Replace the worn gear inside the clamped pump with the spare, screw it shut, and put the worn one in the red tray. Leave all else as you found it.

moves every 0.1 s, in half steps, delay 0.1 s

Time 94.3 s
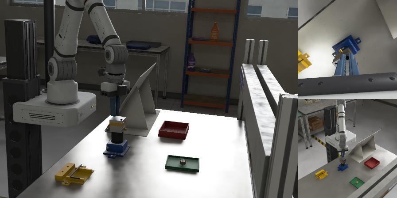C514 R472598576500600500556500583007e426478629

R500498500500430500500
R500500500500472500500
hold
hold
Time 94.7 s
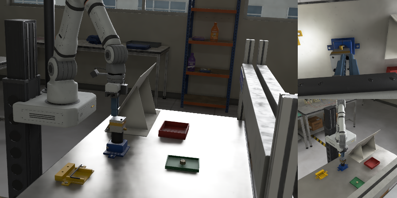C514 R472598576500600500518500598007e426478629

R502500501500500500510
R502500501500500500509
hold
hold
R498498499500504500500
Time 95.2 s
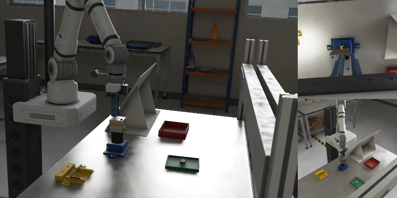C514 R472598576500600500518500598016e427478629

R498498499500538500500
R500498500500580500500
R500496500500604500500
R500496500500610500500
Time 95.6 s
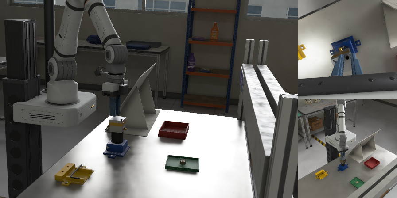C514 R472598576500600500555500584016e426478629

R500496500500612500500
R500498500500610500500
R500498500500610500500
R500496500500610500500
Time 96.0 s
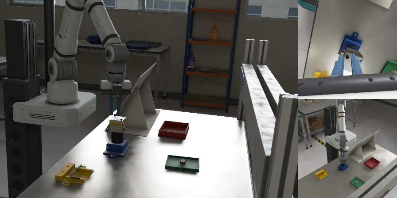C514 R472597576500600500599500516016e426478630

R500496500500610500500
R500496500498610499500
R500496500500612497500
R500496500501612498500
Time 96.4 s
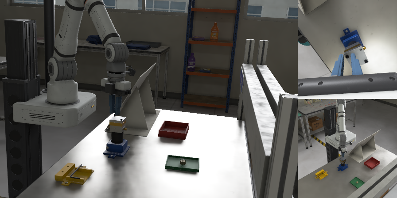C514 R472597576500600500578500437016e426478630

R500498500500610500500
R500498500500608500500
R501490498500584500500
R506482492500556500500
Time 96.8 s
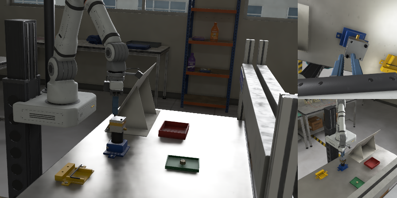C514 R472596576500600500508500400016e426477630

R513482482500540500500
R521488471500536500500
R524496463500538500500
R526504460500538500500
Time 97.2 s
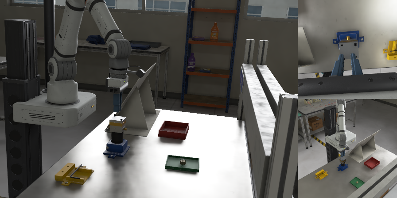C514 R476593571500600500476500403016e427478629

R522512469500538500500
R514520480500538500500
R506524492498536499500
R501526498498534499500
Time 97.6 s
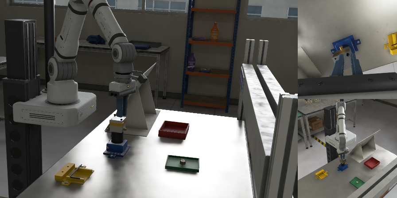C514 R480596565499600500449500414016e431482623

R500518500500522500500
hold
hold
hold
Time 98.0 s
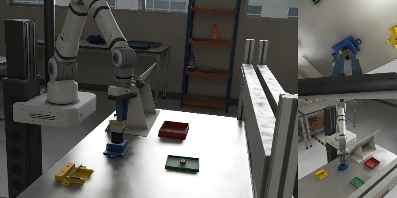C514 R480599565500600500438500421016e432483622

hold
R500500500500500500484
hold
hold
hold
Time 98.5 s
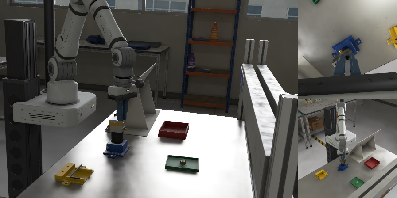C514 R480599565500600500438500421008e432483622

hold
hold
R499500502501498498500
R499500502500466500500
R499500502500424500500
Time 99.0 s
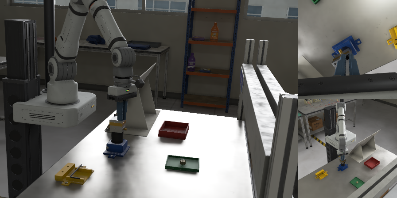C514 R480599565500600500441500419007e432483622

R499500502500402500500
R500500500500398500500
R500500500500396500500
R500500500500396500500
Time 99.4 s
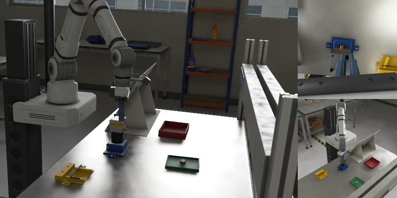C514 R480599565500600500510500401007e432483622

R500500500499398502500
R500500500499398502500
R500500500500396500500
R500500500500396500500
